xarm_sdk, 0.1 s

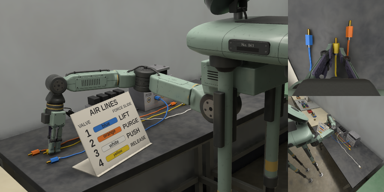R 683 442 24, 0 21 -98, 100 0 0, 18. Base. Camera -536 954 593, 75 -60 -29, -64 -77 -7
arm.set_servo_cartesian([683.4, 442.0, 24.0, 180.0, -11.9, 90.2])
arm.set_gripper_position(129)
base.move(0.0, 0.0, 0.0)

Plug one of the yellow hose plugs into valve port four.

arm.set_servo_cartesian([681.7, 435.9, 47.0, 180.1, -14.9, 89.7])
arm.set_gripper_position(0)
